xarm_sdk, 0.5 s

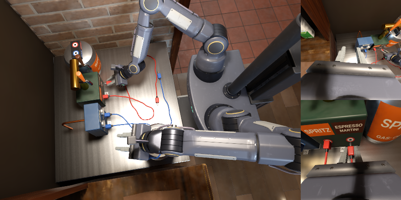R 597 -169 73, 74 2 -67, 3 -100 1, 19. L 520 213 409, 75 -16 -64, -21 -98 0, 34. Base. Camera 420 304 1142, -3 -30 -95, -99 13 -1
right.set_servo_cartesian([597.3, -168.8, 73.1, 179.3, -48.1, 2.2])
right.set_gripper_position(144)
left.set_servo_cartesian([519.9, 212.8, 408.8, -179.9, -50.2, -12.3])
left.set_gripper_position(260)
base.move(0.0, 0.0, 0.0)

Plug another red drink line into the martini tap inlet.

right.set_servo_cartesian([614.0, -168.9, 73.3, 179.5, -47.6, 2.0])
right.set_gripper_position(2)
left.set_servo_cartesian([520.2, 212.9, 408.6, -179.9, -50.2, -12.3])
